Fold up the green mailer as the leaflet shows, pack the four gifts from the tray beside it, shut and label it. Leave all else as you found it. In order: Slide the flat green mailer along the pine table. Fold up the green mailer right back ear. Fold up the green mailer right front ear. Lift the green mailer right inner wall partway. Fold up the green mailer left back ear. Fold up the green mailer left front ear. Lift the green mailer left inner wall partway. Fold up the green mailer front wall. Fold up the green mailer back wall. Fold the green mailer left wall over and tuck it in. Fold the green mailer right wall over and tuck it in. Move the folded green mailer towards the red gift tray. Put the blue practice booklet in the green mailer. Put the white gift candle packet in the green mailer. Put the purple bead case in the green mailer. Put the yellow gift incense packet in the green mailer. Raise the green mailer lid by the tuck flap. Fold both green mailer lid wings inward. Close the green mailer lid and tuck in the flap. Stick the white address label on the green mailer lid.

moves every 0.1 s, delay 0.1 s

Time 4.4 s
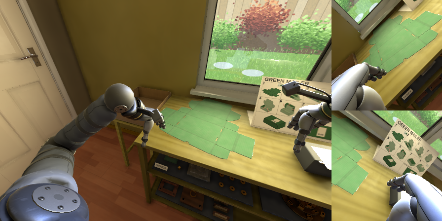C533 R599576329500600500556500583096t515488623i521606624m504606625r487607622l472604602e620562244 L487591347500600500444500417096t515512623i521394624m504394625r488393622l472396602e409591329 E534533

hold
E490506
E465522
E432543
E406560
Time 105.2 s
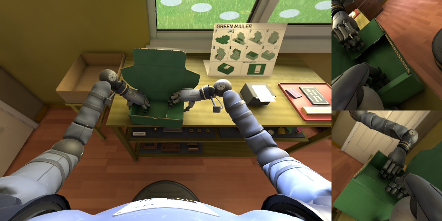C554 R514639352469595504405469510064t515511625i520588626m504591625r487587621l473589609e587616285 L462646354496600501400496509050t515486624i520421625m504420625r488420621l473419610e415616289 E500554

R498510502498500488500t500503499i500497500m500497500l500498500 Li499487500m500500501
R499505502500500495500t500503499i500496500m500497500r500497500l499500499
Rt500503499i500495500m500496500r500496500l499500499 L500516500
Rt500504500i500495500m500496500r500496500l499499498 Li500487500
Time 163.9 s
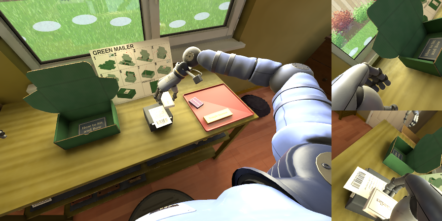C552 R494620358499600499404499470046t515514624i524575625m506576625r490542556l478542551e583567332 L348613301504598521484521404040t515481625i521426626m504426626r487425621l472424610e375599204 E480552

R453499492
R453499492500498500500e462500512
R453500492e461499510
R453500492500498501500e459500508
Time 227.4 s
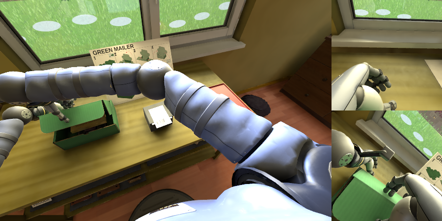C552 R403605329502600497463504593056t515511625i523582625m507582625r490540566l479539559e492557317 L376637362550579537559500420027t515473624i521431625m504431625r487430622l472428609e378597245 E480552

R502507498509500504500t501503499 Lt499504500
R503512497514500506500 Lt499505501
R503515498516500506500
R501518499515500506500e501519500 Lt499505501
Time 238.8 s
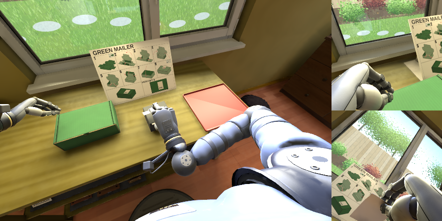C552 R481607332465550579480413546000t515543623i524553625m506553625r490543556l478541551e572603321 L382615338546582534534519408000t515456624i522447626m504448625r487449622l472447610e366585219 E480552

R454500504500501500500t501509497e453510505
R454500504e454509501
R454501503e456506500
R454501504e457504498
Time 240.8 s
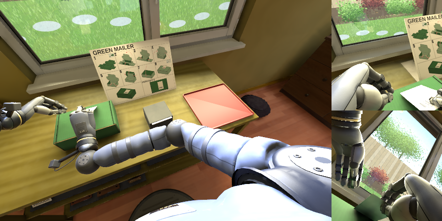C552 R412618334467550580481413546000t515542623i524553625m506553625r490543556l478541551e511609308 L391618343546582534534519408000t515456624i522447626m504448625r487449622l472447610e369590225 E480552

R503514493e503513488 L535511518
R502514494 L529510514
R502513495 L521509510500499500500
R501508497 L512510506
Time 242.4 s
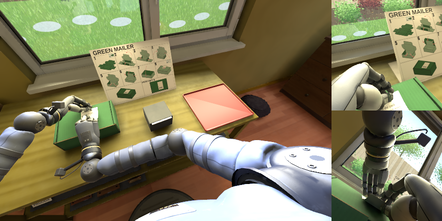C552 R413625332469554578480416550000t515541624i524554625m506554626r490543556l478541551e511613304 L407626352545582536534521408000t515456624i522447626m504448625r488451620l472447610e375599234 E480552

R499498504493500497500t500496500i500504500m500504500
R499498504493500497500t499494500i500505500m500505500r500498502l500499502
R499498504493500497500t500493501r500498506l500499503
R499498503493500497500t499493501r500500505l501497504
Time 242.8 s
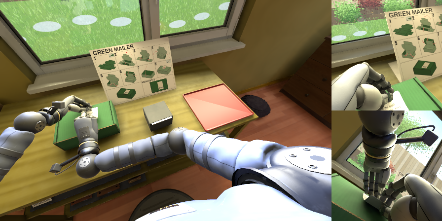C552 R413624333471564571476423559007t516536624i524559625m506559625r490541557l478541552e511613305 L407626352545582536534521408000t515456624i522447626m504448625r488451620l472447610e375599234 E480552

R501500499t499495501r500500503l501499505
R502502495498500500500t499496500r500500502 Lt500497499
R504503493t499498500r500500502l500501503
R505502491t500502500r500500502l500500502
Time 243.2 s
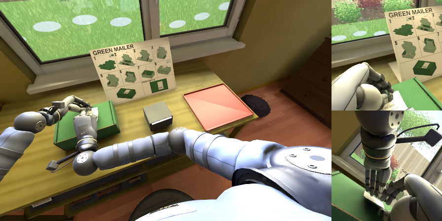C552 R414624331472568567475427564015t515530624i524560625m506560625r490541562l478539557e512613304 L407626352545582536534521408000t515456624i522447626m504448625r488451620l472447610e375599234 E480552

R509500493r500500502e506501503
R515497498t500503500r500500502
R523493505l501500501
R531490509499500499500r500500501
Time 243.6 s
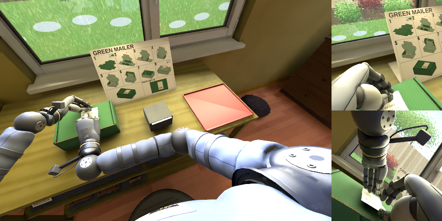C552 R419624329472568568475427563012t515533624i524560625m506560625r490541565l478539559e518615307 L407626352545582536534521408000t515456624i522447626m504448625r488451620l472447610e375599234 E480552

R535487512498500499500r500499501e531500517
R536486513498500499500e532497518
R530489512
R520492509499500499500
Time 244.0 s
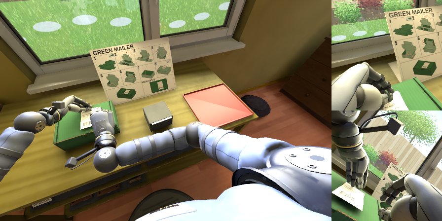C552 R435618334473570566474429565012t515533624i524560625m506560625r490540566l479539560e531614313 L407626351545582535534521408000t515456624i522447626m504448625r488451620l472447610e375599234 E480552

R510496505
R503499502
hold
hold
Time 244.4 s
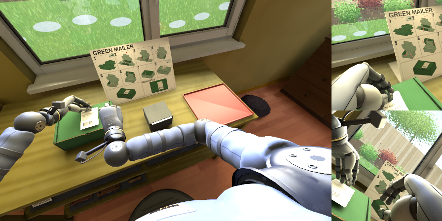C552 R439616335473571565473429565012t515533624i524560625m506560625r490540566l479539560e534614314 L407626351545582535534521408000t515456624i522447626m504448625r488451620l472447610e375599234 E480552

hold
hold
R499501501
R499502502
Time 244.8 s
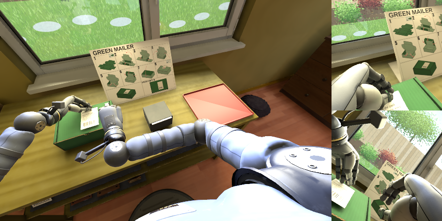C552 R439616335473571566473429565012t515533624i524560625m506560625r490540566l479539560e534614314 L407626351545582535534521408000t515456624i522447626m504448625r488451620l472447610e375599234 E480552

hold
R499501501
hold
hold
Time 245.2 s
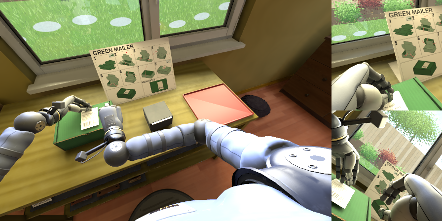C552 R439616335473571566473429565012t515533624i524560625m506560625r490540566l479539560e534614314 L407626351545582535534521408000t515456624i522447626m504448625r488451620l472447610e375599234 E480552

L500504499
L501495498
L504492490
L509494479
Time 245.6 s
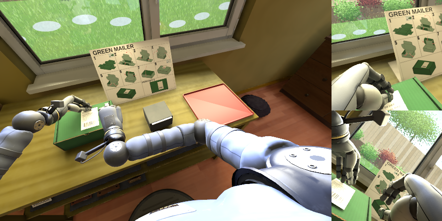C552 R439616335473571565473429565012t515533624i524560625m506560625r490540566l479539560e534614314 L408624349546582534534519408000t515456624i522447626m504448625r487449622l472447610e374598232 E480552

L509502480
L504509491
L500511499
L500509501
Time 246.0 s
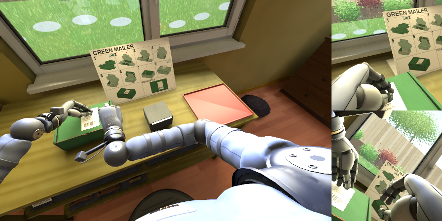C552 R439616335473571565473429565012t515533624i524560625m506560625r490540566l479539560e534614314 L410626344546582535534520408000t515456624i522447626m504448625r487450621l472447610e374599228 E480552

L500502500
L500494499
L504492490
L509495478
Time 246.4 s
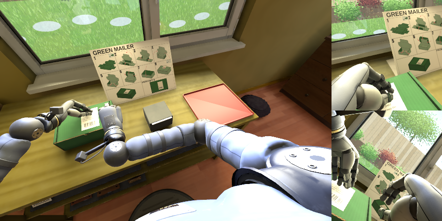C552 R439617335473571565473429565012t515533624i524560625m506560625r490540566l479539560e534614314 L411624342546582534534519408000t515456624i522447626m504448625r487450622l472447610e373598226 E480552

L509503479e496496483
L504509491
L501511499
L500508501
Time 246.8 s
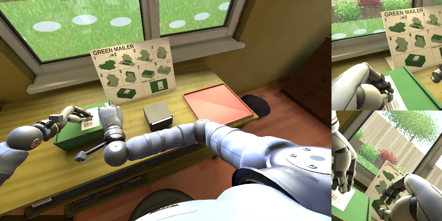C552 R439616335473571565473429565012t515533624i524560625m506560625r490540566l479539560e534614314 L413626337546582535534520408000t515456624i522447626m504448625r488451621l472447610e373598222 E480552

L500502500
R500500500 L500494499
L504492490
L509494478
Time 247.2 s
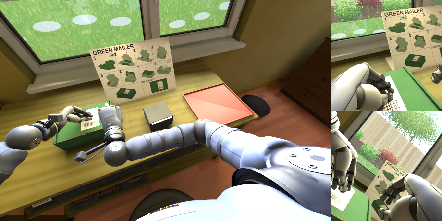C552 R439616335473571565473429565012t515533624i524560625m506560625r490540566l479539560e534614314 L414624335546582534534519408000t515456624i522447626m504448625r487450622l472447610e372597220 E480552

L509502480
L504509491
L500511499
L500509501
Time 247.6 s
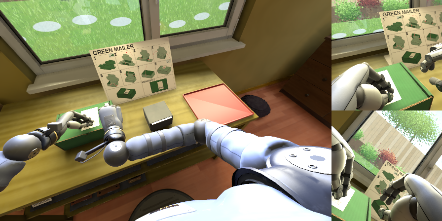C552 R439616335473571565473429565012t515533624i524560625m506560625r490540566l479539560e534614314 L415626330546582535534520408000t515456624i522447626m504448625r488451621l472447610e372597216 E480552

L500507500
hold
hold
R499491501t500499500i500502500m500502500 L500497500
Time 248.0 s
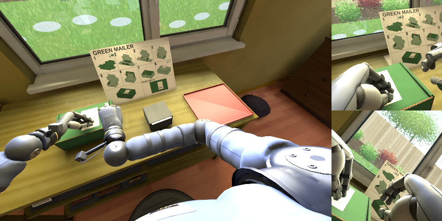C552 R439616335473571565473429565012t515533624i524560625m506560625r490540566l479539560e534614314 L415626331545582535534520408000t515456624i522447626m504448625r488451620l472447610e372597216 E480552

R500480501t500490500i500510500m500510500 L499488499499500500500t500501500i500499500m500497500r499494502l499497500
R504476502t500486500i500514500m500514500e498491508 L494481502501502503500t500512501i500490501m500490500r500491500l498489501
R510478504e505490510 L489481503502505506500t500522501i500484501m500485501r500480500l500481500
R520486509499499500500t500494500e518493510 L484485504503507508500t501522500i499482499m500482500r501484500l501482500
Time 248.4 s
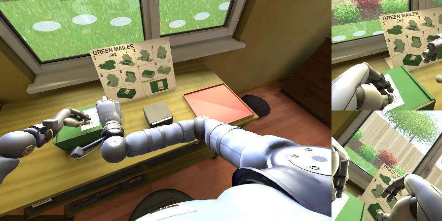C552 R441607336473571565473429565036t515521625i524572625m506573625r490540566l479539560e534611317 L413620331543584534530522407012t515466625i522438627m504439625r487441622l471437610e370592217 E480552

R529495513498498499500 L480489505504507510500i499487499m500486500r501490500l501487499
R536500517498497499500 L479492506504508511500r500492500l501493499
R540503519498496499500e552493508 L478493506504509512500t500502500m500497500
R542504520498496499500e556489506 L477493505505509512500
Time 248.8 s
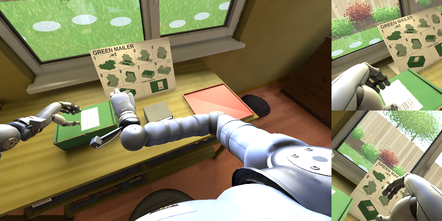C552 R456606343471573562469432566040t515519625i524574625m506574625r490540566l479539560e552609321 L403616333533588534514532406040t515480624i521426626m504426625r488426622l473423609e367586217 E480552

R542503520498497499500e556486502 L477493505505509512500
R542503519498497499500e556483498 L477494505504509512500
R542503519498497499500e556479496 L476494506505509512500
R540502519498497500500e553478492 L477494505505509512500
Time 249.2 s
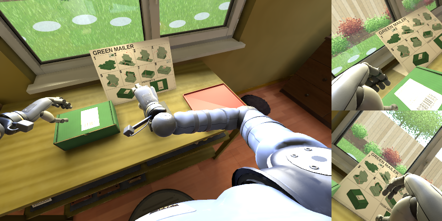C552 R474608352470575558464434567040t515519625i524574625m506574625r490540566l479539560e577601321 L392613336521590537494539408040t515481625i521426626m504426625r487425622l473423609e365581218 E480552

R536502517499497500500e546478490 L479494505504509512500
R527502512499498499500 L482495504503507510500
R518501508 L485497503503506508500
R509501505 L491498502
